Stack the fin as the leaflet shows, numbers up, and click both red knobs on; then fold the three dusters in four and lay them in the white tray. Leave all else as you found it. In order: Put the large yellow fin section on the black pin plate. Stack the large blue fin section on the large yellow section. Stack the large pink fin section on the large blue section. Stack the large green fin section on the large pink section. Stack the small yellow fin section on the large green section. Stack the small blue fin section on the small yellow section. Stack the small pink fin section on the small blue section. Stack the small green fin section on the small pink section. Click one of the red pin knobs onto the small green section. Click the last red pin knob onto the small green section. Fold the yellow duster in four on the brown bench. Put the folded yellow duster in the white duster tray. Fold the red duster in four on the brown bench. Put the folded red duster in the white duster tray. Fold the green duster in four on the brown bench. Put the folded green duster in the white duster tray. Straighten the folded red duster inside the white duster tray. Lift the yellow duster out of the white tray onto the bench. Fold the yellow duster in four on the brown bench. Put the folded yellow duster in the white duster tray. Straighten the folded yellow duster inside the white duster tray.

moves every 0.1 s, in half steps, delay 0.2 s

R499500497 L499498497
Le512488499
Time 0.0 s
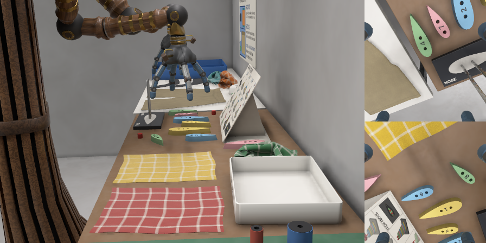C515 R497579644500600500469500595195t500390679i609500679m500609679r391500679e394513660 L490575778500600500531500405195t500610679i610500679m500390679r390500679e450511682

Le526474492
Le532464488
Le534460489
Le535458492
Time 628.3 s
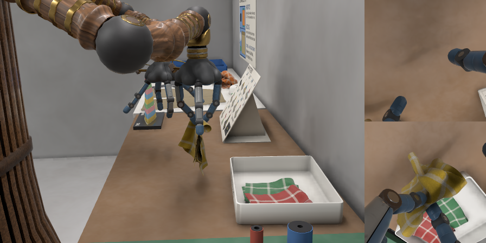C515 R511582547500600500600500496001t500489678i616500677m502510678r384500677e472518450 L482591625500600501469499595099t500559679i643500661m500440679r354500658e436505716

hold
hold
hold
hold
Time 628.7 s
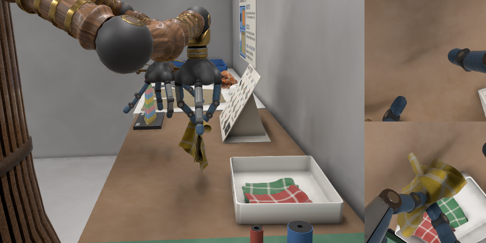C515 R511582547500600500600500496001t500489678i616500677m502510678r384500677e472518450 L482591625500600501469499595099t500559679i643500661m500440679r354500658e436505716

R498500498
R498502498
R500506498
R502510498
R504514496
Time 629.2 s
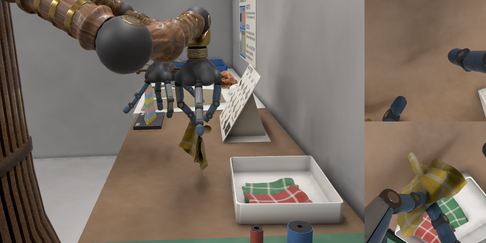C515 R511582547500600500600500496001t500489678i616500677m502510678r384500677e471518450 L482591625500600501469499595099t500559679i643500661m500440679r354500658e436505716

R504518496e502500504
R506522496
R510526497
R512526497
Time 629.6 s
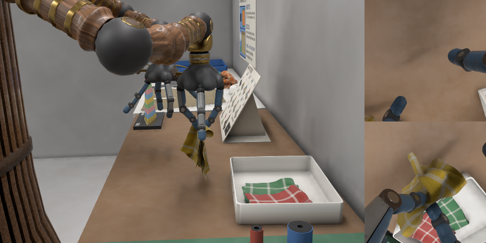C515 R512586547500600500600500496001t500489678i616500677m502510678r384500677e471519451 L482591625500600501469499595099t500559679i643500661m500440679r354500658e436505716

R514524497
R516522497
R518520497
R520518497
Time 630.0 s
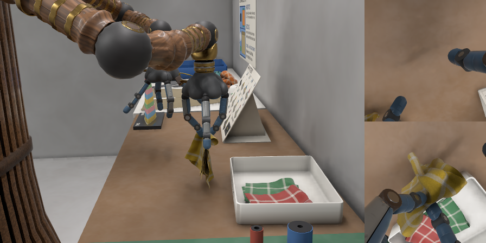C515 R516592546500600500600500496001t500489678i616500677m502510678r384500677e471521452 L482591625500600501469499595099t500559679i643500661m500440679r354500658e436505716

R522518497500502498500
R524516496
R524512496e511492511
R526510498
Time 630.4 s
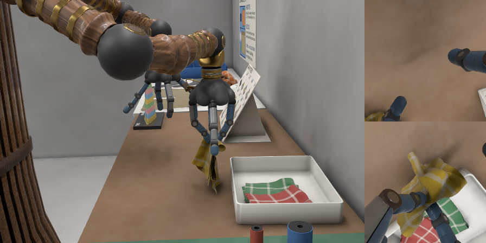C515 R521597546500600500600500495001t500489678i616500677m502510678r384500677e471522454 L482591625500600501469499595099t500559679i643500661m500440679r354500658e436505716

R528512498
R528512496500500500500
R528510496
R528510498
